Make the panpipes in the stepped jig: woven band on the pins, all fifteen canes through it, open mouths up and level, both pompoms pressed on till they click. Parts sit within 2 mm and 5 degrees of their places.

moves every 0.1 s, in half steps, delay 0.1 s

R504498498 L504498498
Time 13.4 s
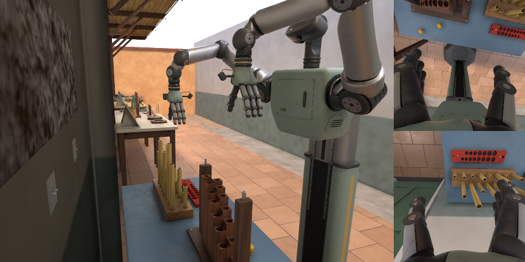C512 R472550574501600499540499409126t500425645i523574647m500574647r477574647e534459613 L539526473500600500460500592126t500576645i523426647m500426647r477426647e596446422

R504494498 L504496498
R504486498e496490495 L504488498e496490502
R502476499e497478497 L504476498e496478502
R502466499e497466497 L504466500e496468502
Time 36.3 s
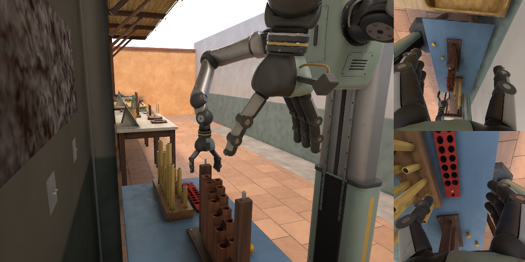C512 R509601530502600500596498529100t500441645i523557646m500558646r477558647e517476583 L532526356496599516405501469126t500576645i523426647m500426647r477426647e607439332

R468578562
R476582544499500503500
R486582528e498552475
R496560511e502544479
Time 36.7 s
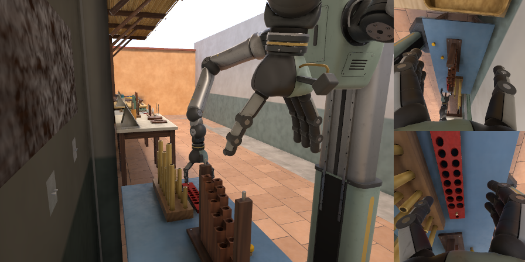C512 R502621541502600499596499529100t500441645i523557646m500558646r477558647e518486581 L532526356496599516405501470126t500576645i523426647m500426647r477426647e607439332

R502538504
R502516499
hold
hold
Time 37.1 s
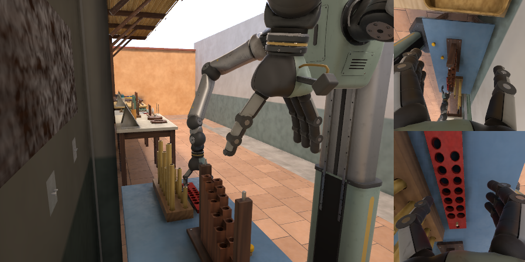C512 R502627542501600499596499529100t500441645i523557646m500558646r477558647e519490579 L532526356496599516405501470126t500576645i523426647m500426647r477426647e607438332

hold
hold
hold
R502498499
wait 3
R500510500
R499522498
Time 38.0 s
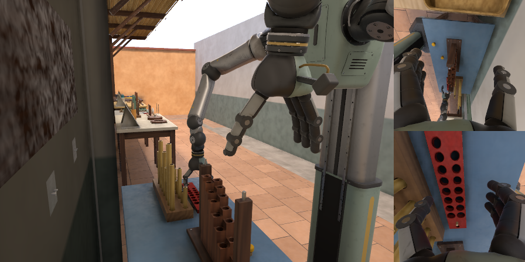C512 R502627541501600499596499529100t500441645i523557646m500558646r477558647e519490579 L532526356496599516405501470126t500576645i523426647m500426647r477426647e607438332

R500530500
R500534500
R503532501
R502524499
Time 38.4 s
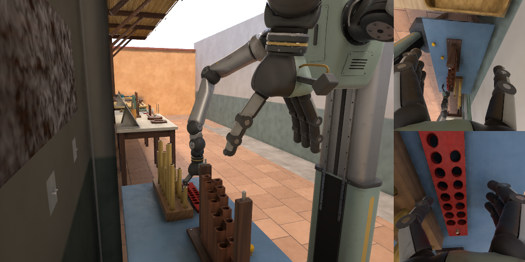C512 R502634541501600499596499529100t500441645i523557646m500558646r477558647e518494575 L532526356496599516405501469126t500576645i523426647m500426647r477426647e607438332

R501512502
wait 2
Rt500503500i500497500m500497500r500499499
Rt500506500i500494500m500494500r500496499
R503500501t500510500i500491500m500491500r500492500
